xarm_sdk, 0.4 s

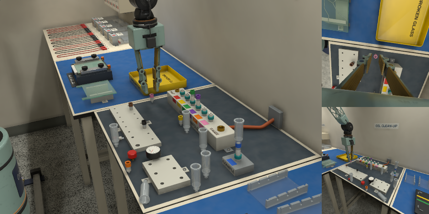R 688 28 73, 0 0 -100, 100 1 0, 30. Base. Camera 307 -1204 600, 29 85 -44, 93 -35 -7
arm.set_servo_cartesian([688.2, 28.2, 72.8, -179.9, 0.0, 90.3])
arm.set_gripper_position(147)
base.move(0.0, 0.0, 0.0)

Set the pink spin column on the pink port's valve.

arm.set_servo_cartesian([688.7, 29.0, 67.7, -179.9, -0.1, 90.3])
base.move(0.0, -0.1, 0.0)
